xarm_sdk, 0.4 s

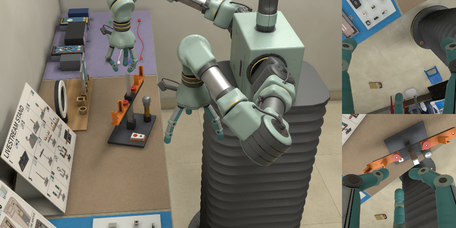R 498 -117 1127, 3 0 -100, -94 -33 -3, 39, tips 0 -28 147, 24 14 147, -23 14 146. L 303 350 1189, 0 0 -100, 0 -100 0, 142, tips 0 82 147, 71 -41 147, -71 -41 147. Base. Camera 433 1345 1959, -6 -81 -59, -100 8 -1
right.set_servo_cartesian([498.2, -116.9, 1127.1, -178.2, -0.3, -70.9])
right.set_gripper_position(234)
right.move_thumb(0.0, -27.9, 147.0)
right.move_index(23.7, 13.9, 146.6)
right.move_middle(-23.4, 14.2, 146.4)
left.set_servo_cartesian([303.0, 350.3, 1188.7, 179.9, 0.1, 0.1])
left.set_gripper_position(850)
left.move_thumb(0.0, 82.0, 146.6)
left.move_index(71.1, -41.0, 146.5)
left.move_middle(-71.1, -41.0, 146.5)
base.move(0.0, 0.0, 0.0)

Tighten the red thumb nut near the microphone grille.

right.set_servo_cartesian([492.4, -136.5, 1139.1, -179.6, 1.1, -91.3])
right.set_gripper_position(233)
right.move_index(23.6, 13.8, 146.7)
right.move_middle(-23.6, 14.2, 146.3)
left.set_servo_cartesian([302.9, 350.1, 1188.8, 179.8, 0.2, 0.1])
base.move(0.0, -0.1, 0.0)
